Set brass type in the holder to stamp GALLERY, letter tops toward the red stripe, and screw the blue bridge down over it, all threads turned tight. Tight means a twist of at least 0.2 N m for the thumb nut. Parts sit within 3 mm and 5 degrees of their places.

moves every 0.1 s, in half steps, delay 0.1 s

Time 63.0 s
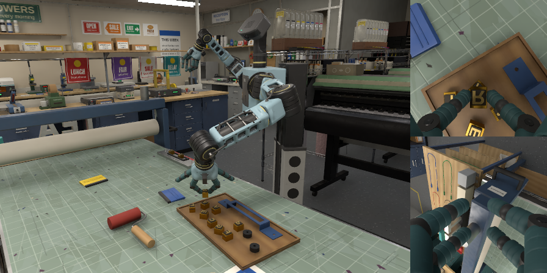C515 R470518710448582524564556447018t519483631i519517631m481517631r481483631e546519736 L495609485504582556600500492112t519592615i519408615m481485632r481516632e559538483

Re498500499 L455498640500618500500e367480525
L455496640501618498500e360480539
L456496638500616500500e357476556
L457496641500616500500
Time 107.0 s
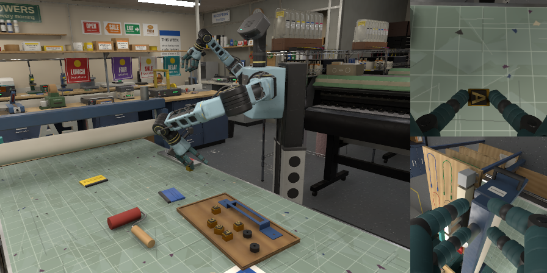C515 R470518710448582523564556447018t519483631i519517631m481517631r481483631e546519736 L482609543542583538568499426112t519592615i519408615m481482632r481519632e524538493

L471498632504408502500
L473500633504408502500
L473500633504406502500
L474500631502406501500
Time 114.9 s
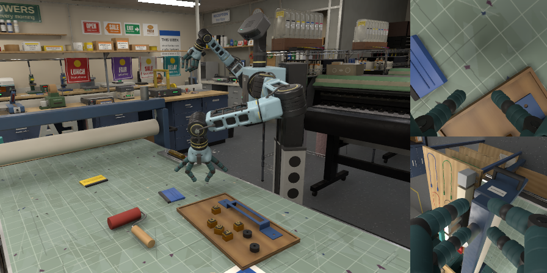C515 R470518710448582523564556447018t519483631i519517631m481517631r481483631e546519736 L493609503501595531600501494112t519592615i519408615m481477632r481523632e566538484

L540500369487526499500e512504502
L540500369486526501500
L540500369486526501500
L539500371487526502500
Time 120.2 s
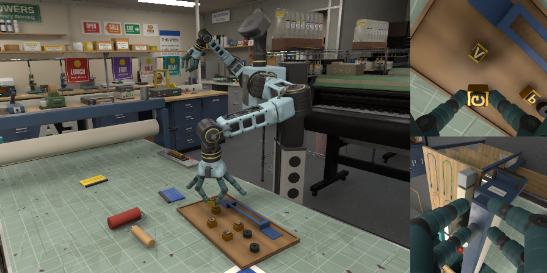C515 R470518710448582524564556447018t519483631i519517631m481517631r481483631e546519736 L503611469504599512596500471112t519592615i519408615m481481632r481518631e572539485

L467498635502472501500
L467500635504472502500
L468500633504472500500
L468500633504474500500
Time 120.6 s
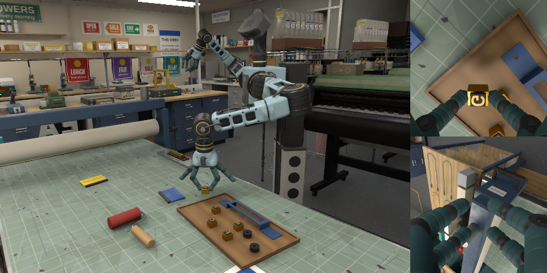C515 R470518710448582524564556447018t519483631i519517631m481517631r481483631e546519736 L497611491502599512599500486112t519592615i519408615m481481632r481518631e570538484

L468500633503474499500
L468500633502474501500
L467500635502474501500
L467500635502474501500
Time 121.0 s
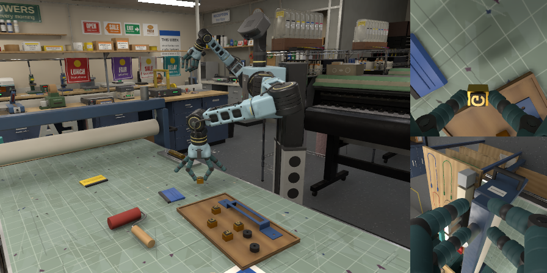C515 R470518710448582524564556447018t519483631i519517631m481517631r481483631e546519736 L491611513500599513600500502112t519592615i519408615m481481632r481518631e561536483

L467500635502474501500
Re500500500 L468500633502474501500e392486518
L468500633504474502500e384484528
L469500631502472501500e381480538
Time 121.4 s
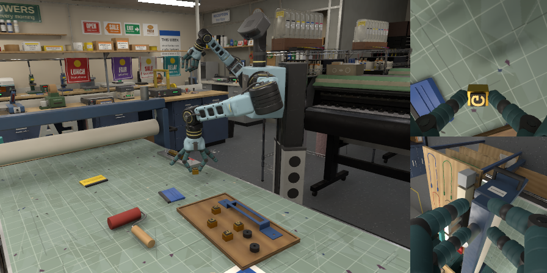C515 R470518710448582524563556447018t519483631i519517631m481517631r481483631e546519736 L485611536498599512598500518112t519592615i519408615m481481632r481518631e545535485

L468500633503472499500
L468500633503474499500
L468500633502474501500
L468500633502474501500
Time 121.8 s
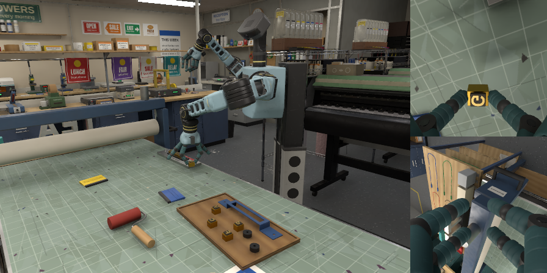C515 R470518710448582524563556447018t519483631i519517631m481517631r481483631e546519736 L479611558496599512594500533112t519592615i519408615m481481632r481518631e524533493

L470500634502474501500e397500596
L468498633502474501500e406502601
L469500631502474501500e416504607
L469498627502474501500e429506609
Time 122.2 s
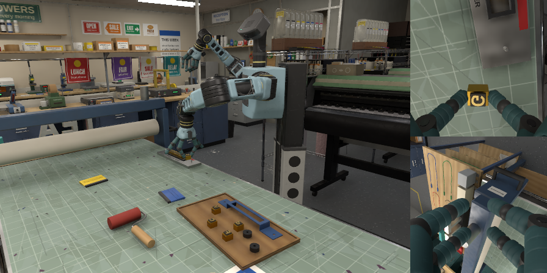C515 R470518711448582524564556447018t519483631i519517631m481517631r481483631e546519736 L473611581494599511588500547112t519592615i519408615m481481632r481518631e506533508

L473504620502476501500e443510608
L479514596502480501500e459512587
L486526567502486501500
L492524535
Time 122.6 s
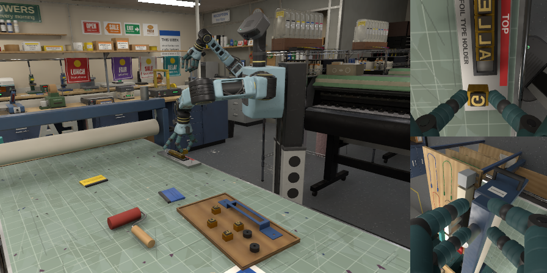C515 R470518711448582523563556447018t519483631i519517631m481517631r481483631e546519736 L468612601492599510580500560112t519592615i519408615m481481632r481518631e495534526

L499514515
hold
L503500499502500501500
hold
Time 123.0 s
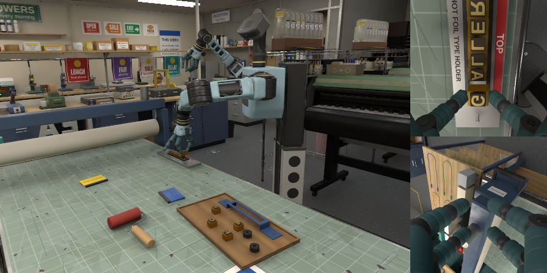C515 R470518711448582523564556447018t519483631i519517631m481517631r481483631e546519736 L467615606492599510578500562112t519592615i519408615m481481632r481518631e494536531

hold
L502500496
L503500495502498501500
L503508495
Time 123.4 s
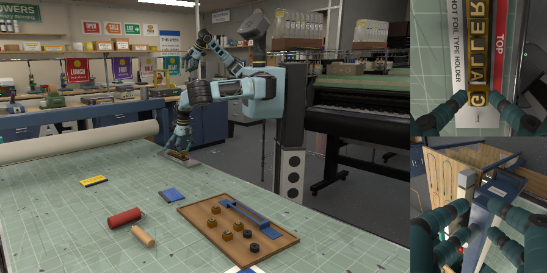C515 R470518711448582523564556447018t519483631i519517631m481517631r481483631e546519736 L466615606491599511578500562112t519592615i519408615m481481632r481518631e494536531

L503516495
L502522496
L502520496
L503512499
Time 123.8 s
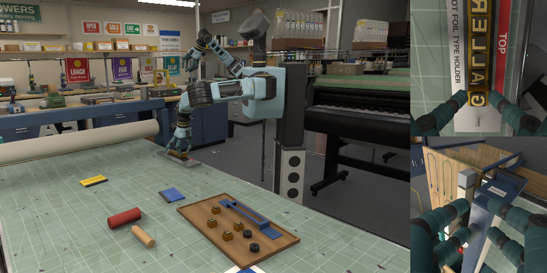C515 R470518711448582523564556447018t519483631i519517631m481517631r481483631e546519736 L467618606491599511578500563112t519592615i519408615m481481632r481518631e494537531

hold
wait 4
L502498496
L500498496
hold
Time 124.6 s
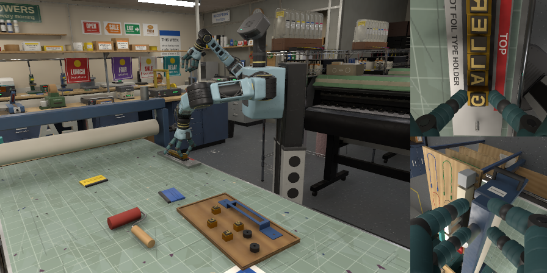C515 R470518711448582523564556447018t519483631i519517631m481517631r481483631e546519736 L467619606491599511578500563112t519592615i519408615m481481632r481518631e494538531

hold
hold
L502498501
L501498503499502502500
hold
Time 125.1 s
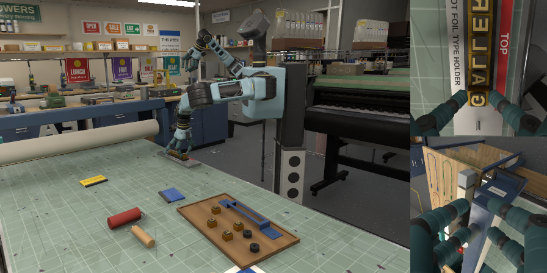C515 R470518711448582523564556447018t519483631i519517631m481517631r481483631e546519736 L466619606491599511578500563112t519592615i519408615m481481632r481518631e494538531

L502500501
L503504499
L503510499
L501512498
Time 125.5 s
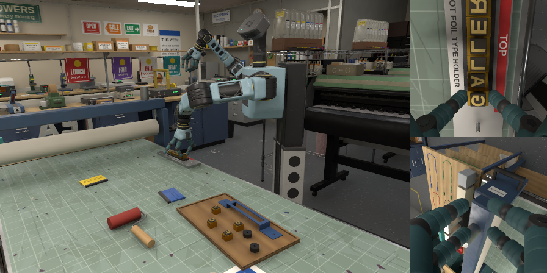C515 R470518711448582523564556447018t519483631i519517631m481517631r481483631e546519736 L466619606490599511578501562112t519592615i519408615m481481632r481518631e494538531

L501512498
hold
hold
hold
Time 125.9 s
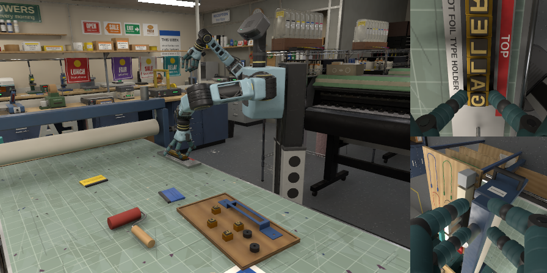C515 R470518711448582523564556447018t519483631i519517631m481517631r481483631e546519736 L466621606490599511578501562112t519592615i519408615m481481632r481518631e494540532

hold
Lm500492500r500508500
Lr500507500
Lm500492500
Lm500492500r500508500
Lm500493500r500508500
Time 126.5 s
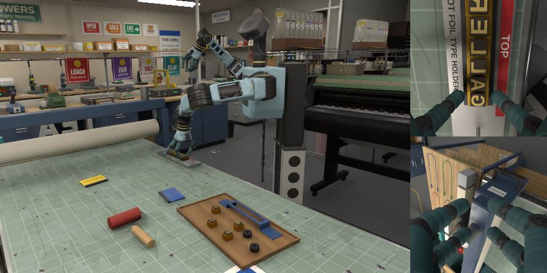C515 R470518711448582523564556447018t519483631i519517631m481517631r481483631e546519736 L466621606490599511578501562112t519592615i519408615m481475632r481524631e494540532

Lm500495500
Lm500498500
hold
hold
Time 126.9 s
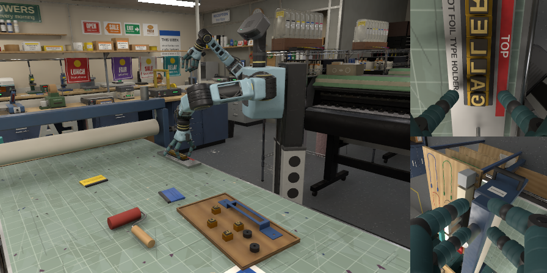C515 R470518711448582523564556447018t519483631i519517631m481517631r481483631e546519736 L466621606490599511578501562112t519592615i519408615m481469632r481531631e494540532

L504486497
L505470496
L510450482
L517440466
L530450432502502501500e529466427
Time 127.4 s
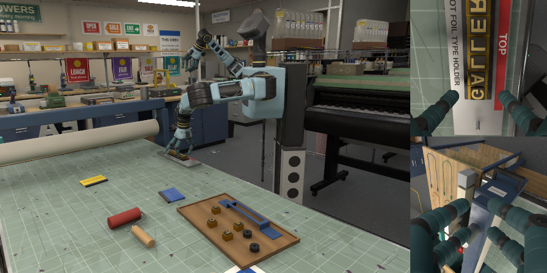C515 R470518711448582523564556447018t519483631i519517631m481517631r481483631e546519736 L467617605490599511578501562112t519592615i519408615m481469632r481531631e494538530

L544468403504502502500e549472402
L554488381505502503500e569482383
L558496372505502503500e586494381
L560500369505504503500e604498381
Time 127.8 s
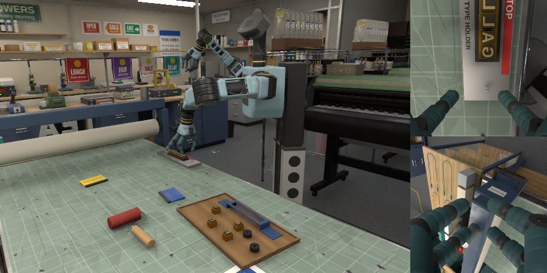C515 R470518711448582523564556447018t519483631i519517631m481517631r481483631e546519736 L473611592489599513579501562112t519592615i519408615m481469632r481531631e501533515

L560500369504504502500
L560500369504504502500
L560502369504502502500
L561502372504502502500
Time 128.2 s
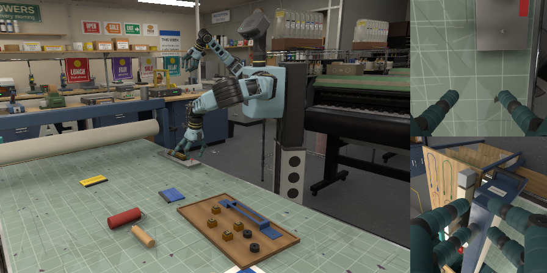C515 R470518710448582523564556447018t519483631i519517631m481517631r481483631e546519736 L482610569487598517580501560112t519592615i519408615m481469632r481531631e521533495

L561502372504502502500
L561500372504502502500
L562500370505502503500e686522493
L560500369505504503500e680524512
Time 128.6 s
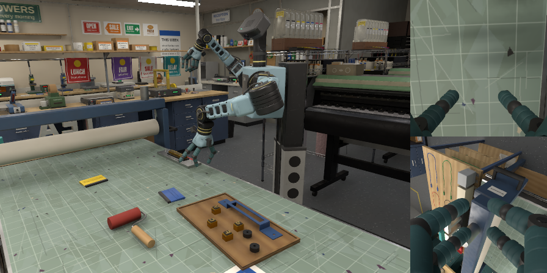C515 R470518710448582523564556447018t519483631i519517631m481517631r481483631e546519736 L492610548485597520581500559112t519592615i519408615m481469632r481531631e551536484

L560502369
L560502369503504504500
L560502369503502504500
L560500369504502502500e603504545
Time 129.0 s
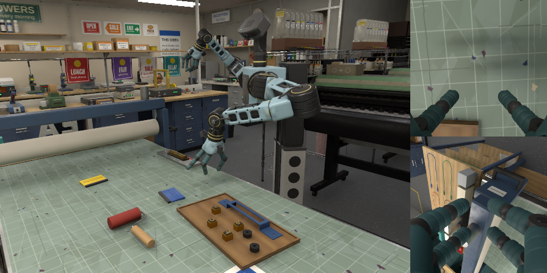C515 R470518710448582523564556447018t519483631i519517631m481517631r481483631e546519736 L502610525484596523582500557112t519592615i519408615m481469632r481531631e581539487

L560500369504502502500e582506542
L560500369505502503500e558508536
L560502369505502503500e544504528
L560502369504504502500e528506520
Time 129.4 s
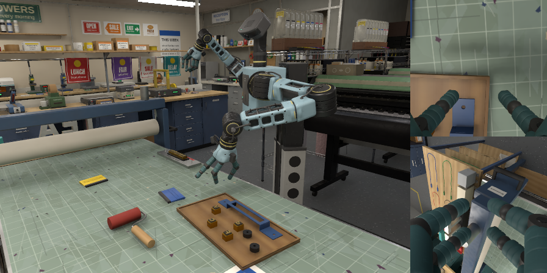C515 R470518710448582523564556447018t519483631i519517631m481517631r481483631e546519736 L512610503482595527583500556112t519592615i519408615m481469632r481531631e596540494

L560500369503504504500e514508512
L558500372503502504500e504510505
L556502380504502502500
L546516404502502501500
